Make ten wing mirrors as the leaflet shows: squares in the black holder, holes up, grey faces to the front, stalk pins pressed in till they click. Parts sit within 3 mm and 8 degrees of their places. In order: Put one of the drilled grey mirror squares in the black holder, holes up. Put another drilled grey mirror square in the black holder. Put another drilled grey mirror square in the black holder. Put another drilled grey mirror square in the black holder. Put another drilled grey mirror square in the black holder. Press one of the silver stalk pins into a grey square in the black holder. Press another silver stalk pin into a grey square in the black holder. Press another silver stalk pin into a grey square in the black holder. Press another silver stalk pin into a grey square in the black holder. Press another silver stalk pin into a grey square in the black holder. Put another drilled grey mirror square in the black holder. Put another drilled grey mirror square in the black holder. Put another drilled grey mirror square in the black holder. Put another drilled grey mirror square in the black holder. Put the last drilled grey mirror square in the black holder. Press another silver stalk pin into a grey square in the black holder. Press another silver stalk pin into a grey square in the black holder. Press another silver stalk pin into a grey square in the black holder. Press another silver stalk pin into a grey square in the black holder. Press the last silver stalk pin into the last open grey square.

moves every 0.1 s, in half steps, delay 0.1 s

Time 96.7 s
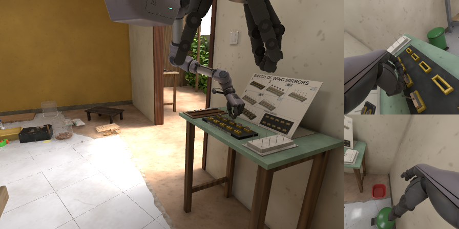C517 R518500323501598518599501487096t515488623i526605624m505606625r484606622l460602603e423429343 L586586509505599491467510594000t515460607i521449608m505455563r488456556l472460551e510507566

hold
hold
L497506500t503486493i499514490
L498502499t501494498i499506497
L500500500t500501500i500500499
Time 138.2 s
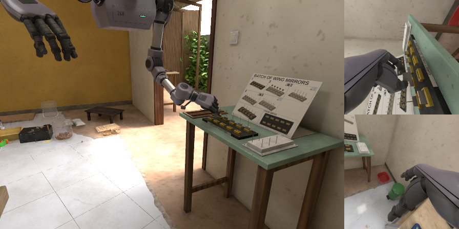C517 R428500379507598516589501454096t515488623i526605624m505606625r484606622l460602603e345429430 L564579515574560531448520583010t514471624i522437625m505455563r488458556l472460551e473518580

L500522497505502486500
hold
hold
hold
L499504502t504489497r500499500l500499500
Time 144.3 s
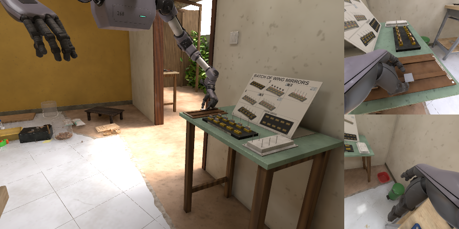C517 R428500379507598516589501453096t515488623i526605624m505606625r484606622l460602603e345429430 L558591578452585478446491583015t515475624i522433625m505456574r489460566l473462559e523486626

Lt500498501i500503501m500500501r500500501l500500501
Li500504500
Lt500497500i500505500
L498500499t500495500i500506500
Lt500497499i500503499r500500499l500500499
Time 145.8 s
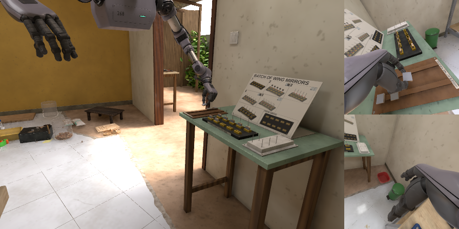C517 R428500379507598516589501453096t515488623i526605624m505606625r484606622l460602603e345429430 L558580569479597490444496582010t515472624i522438625m505456567r489460558l473462554e515476637

L502496441511500473500m500500497l500499498
L500496424513500467500m500500497r500499499l500499498
L501496420514498465500
L502496416514498463500
L505496415515498461500
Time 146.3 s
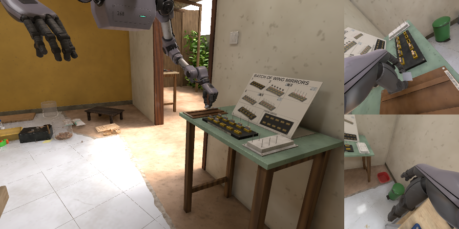C517 R428500379507598516589501453096t515488623i526605624m505606625r484606622l460602603e345429430 L560579553503600500443501582010t515472624i522438625m505456563r488458556l472461551e498493629

L505496415517498462500
L506498416517498462500
L511498417517500462500
L511498417517500462500
L512496419515500464500
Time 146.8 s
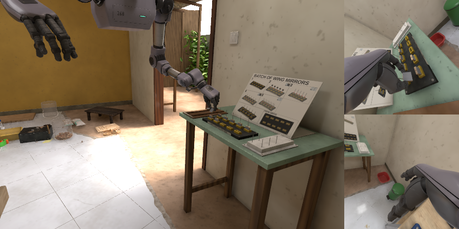C517 R428500379507598516589501453096t515488623i526605624m505606625r484606622l460602603e345429430 L564578530538591516443509582010t515472624i522438625m505456563r488458556l472461551e475515594

L511498420515500464500
L514498417515500461500
L514500417514500463500
L514504423515500464500
L513512431515500464500
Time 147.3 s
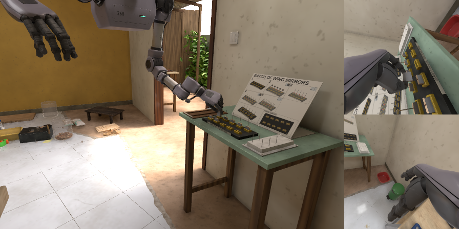C517 R428500379507598516589501454096t515488623i526605624m505606625r484606622l460602603e345429430 L568577509564571529446515583010t515472624i522438625m505456563r488458556l472461551e475519573

L509522446514502465500
L505532471511502473500
L503530490507502481500
L501518498
hold
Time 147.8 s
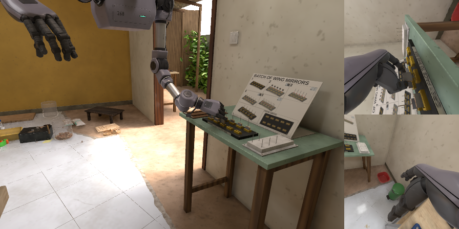C517 R428500379507598516589501454096t515488623i526605624m505606625r484606622l460602603e345429430 L570582502578553534450518585010t515472624i522438625m505456563r488458556l472461551e482520565

hold
hold
L502506501
L502510501
L500512500
L500514500t503489498m500499500r500499499l500499499
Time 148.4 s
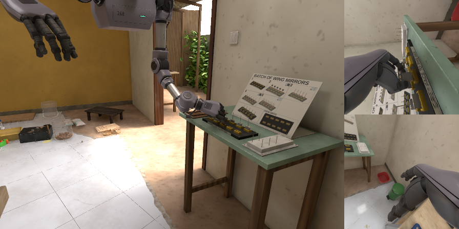C517 R428500379507598516589501453096t515488623i526605624m505606625r484606622l460602603e345429430 L570583502578553534450518585010t515472624i522438625m505456563r488458556l472461551e483520565

L500514500
L500514500
L500508500
hold
hold
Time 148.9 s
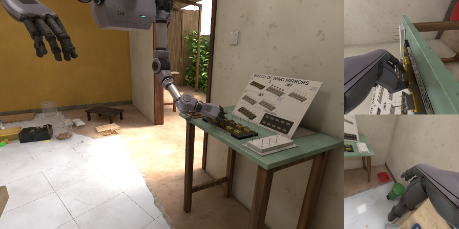C517 R428500379507598516589501453096t515488623i526605624m505606625r484606622l460602603e345429430 L570587502578553534450518585011t515472624i522438625m505455563r488457555l472460550e485520564

Lt502491498i499508498
Lt501497499i500503499
Lt500501500i500499500
hold
Lt500501500i500499500
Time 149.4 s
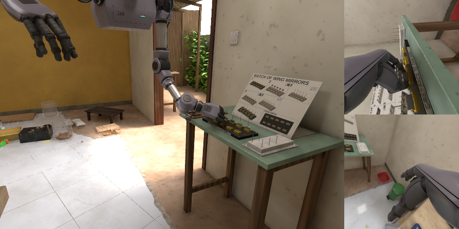C517 R428500379507598516589501453096t515488623i526605624m505606625r484606622l460602603e345429430 L570587502578553534450518585013t515473624i522436625m505455563r488457555l472460550e485520564

Lt500501500
Lt500503500i500497500
Lt500503500
Li500497500m500501502r500501502l500501502
Lt500501500i500498500m500501506r500501505l501502505
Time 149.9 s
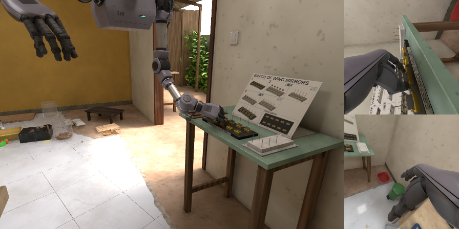C517 R428500379507598516589501453096t515488623i526605624m505606625r484606622l460602603e345429430 L570587502578553534450518585017t515476624i522433625m505455563r488457556l472460550e485520564

L500498500m500502507r500501506l501503506
L500480500497500508500i500499500m500501507r500501505l500502505
L500458503492500517500t500501500i500498500m500500505r500501505l500500504
L501446516489500527500t500502500i500496500m500499504r500501504
L497448530487500533500r500501503l500500502
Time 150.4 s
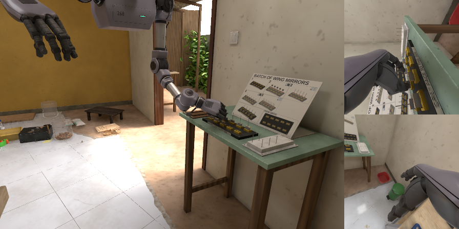C517 R428500379507598517589501454096t515488623i526605624m505606625r484606622l460602603e345429430 L570580503571563531448516584019t515478624i523430625m505457573r489459564l473462558e480520567

L491466554486500535500
L487486576484500533500t500501500
L486500587486500535500
L486502590485500536500
L487504589485500536500
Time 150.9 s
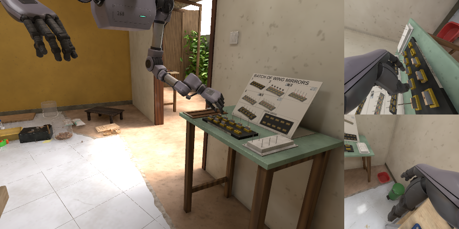C517 R428500379507598517589501454096t515488623i526605624m505606625r484606622l460602603e345429430 L566577521548586520445512583022t515479624i523428625m505456574r489460566l473463559e473517584

L487506591486500537500
L493506588486500537500
L497504586485500536500
L504504586485500536500
L510504589486500537500
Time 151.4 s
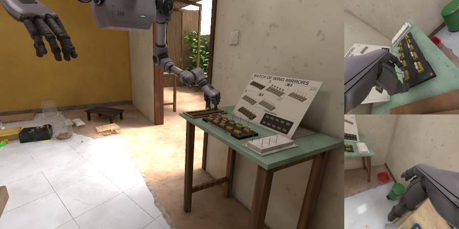C517 R428500379507598517589501454096t515488623i526605624m505606625r484606622l460602603e345429430 L563578541521597507443506582022t515479624i523428625m505456574r489460566l473463559e482510608

L520504589486500537500
L524502587485500536500
L525502575487500533500
L523504566488500529500
L520504559490500525500
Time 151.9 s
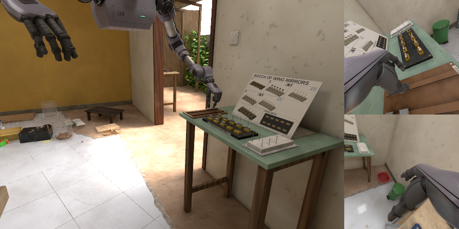C517 R428500379507598517589501454096t515488623i526605624m505606625r484606622l460602603e345429430 L567579564489599494443499582022t515479624i523428625m505456574r489460566l473463559e514483633

L516502551493498522500
L515502547493498519500
L513504543493500519500
L515502542493500519500
L519506547492500524500
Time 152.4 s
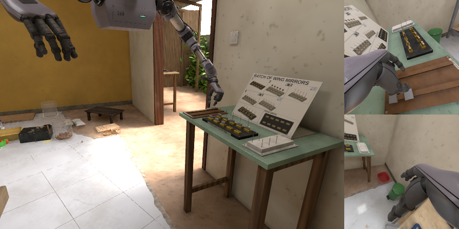C517 R428500379507598517589501454096t515488623i526605624m505606625r484606622l460602603e345429430 L570580576472595487443495582022t515479624i523428625m505456574r489460566l473463559e530470633

L522512560487500530500
L519522547484500531500
L509532525488500526500
L498528506494500518500
L497514500
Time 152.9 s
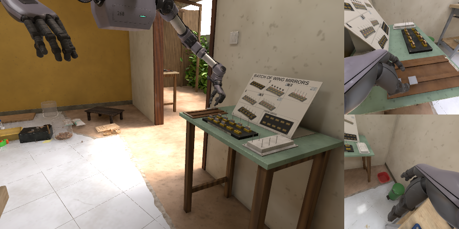C517 R428500379507598516589501453096t515488623i526605624m505606625r484606622l460602603e345429430 L573585585452585477445491583022t515479624i523428625m505456574r489460566l473463559e531483623

hold
hold
L491514495t500498500
L485526493500502500500t500496500i500504500
L480532490t500495500
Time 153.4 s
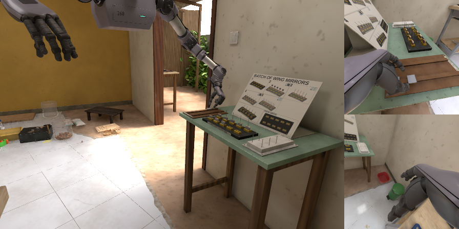C517 R428500379507598517589501454096t515488623i526605624m505606625r484606622l460602603e345429430 L572587585452585478445491583021t515478624i523428625m505456574r489460566l473463559e531484622

L483528492t500495500i500504500
L491516495t500495500i500505500
Lt500496500
Lt500496500i500505500
Lt500499500i500501500
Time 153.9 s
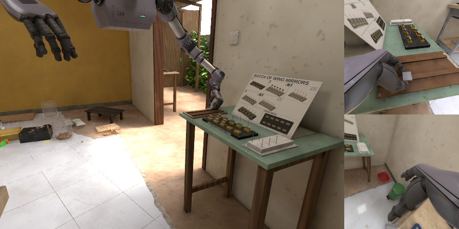C517 R428500379507598516589501454096t515488623i526605624m505606625r484606622l460602603e345429430 L569592583452585478445491583012t515472625i522434626m505456574r489460566l473463559e529489619

Lt501495498i500505498m500500499r500500499l500500499
Lt501491497i499509497m500500497r500500497l500500498
L500498503501500498500t501489497i499511497l500500497
L502478501505500491500m500500497r500500497
L500456497507500481500m500500497r500500497l500500498
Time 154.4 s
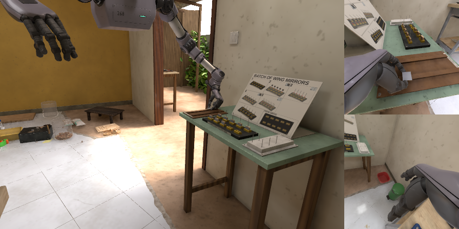C517 R428500379507598516589501453096t515488623i526605624m505606625r484606622l460602603e345429430 L569591583453585478445491583009t514470624i522436625m505456571r489460563l473463557e529489619

L492444481511498473500m500500497l500500498
L484448462513498470500m500500497r500500497l500500498
L481466453510498475500
L485484451506500479500i499510497m500500497r500499497l500499498
L487496455505500484500
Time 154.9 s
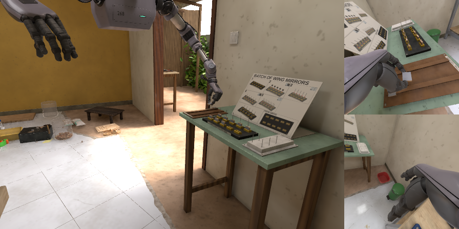C517 R428500379507598517589501453096t515488623i526605624m505606625r484606622l460602603e345429430 L568580576474596488443495582009t514470624i522436625m505456567r489460558l473462554e528470634

L488496453504500485500t503490498m500500497r500499498l500499498
L489496451503498482500
L487496445507498478500
L482498435510498475500m500499499r500498499l500499499
L482498428511498473500
